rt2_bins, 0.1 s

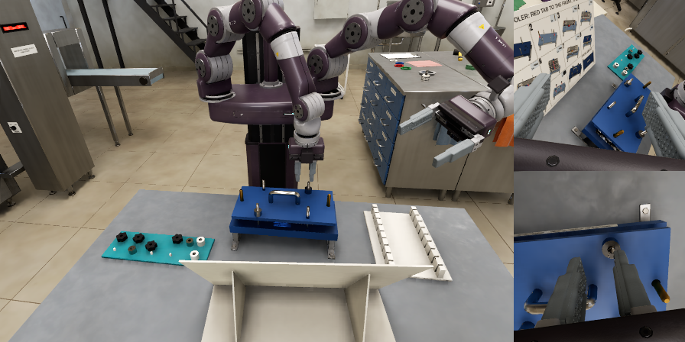R 333 111 178, -11 0 -99, 1 100 0, 30. L 512 330 372, 27 -88 -40, -87 -40 29, 94. Base. Camera 1075 39 651, -85 -8 -52, -7 100 -4

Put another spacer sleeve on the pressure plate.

0 134 107 130 128 128 125 174 128 128 128 128 128 128 1 128 128 128
